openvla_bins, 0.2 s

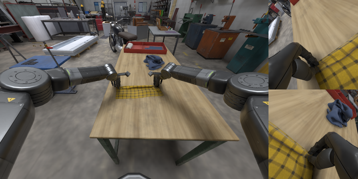R 171 -36 719, -1 73 68, -12 -68 73, 0, tips 16 37 124, 21 51 126, 4 51 125, -13 51 122, -29 52 110. L -125 -25 709, 0 74 67, 1 67 -74, 0, tips 16 -36 124, 22 -50 126, 7 -51 125, -13 -51 122, -28 -52 110. Base. Camera 1270, 0 -74 -67

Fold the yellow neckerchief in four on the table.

127 127 130 128 128 128 73 126 101 134 129 148 131 128 141 129 129 139 127 130 139 127 128 127 130 128 128 128 76 126 154 135 128 110 131 128 112 130 129 117 127 128 119 128 128 128 128
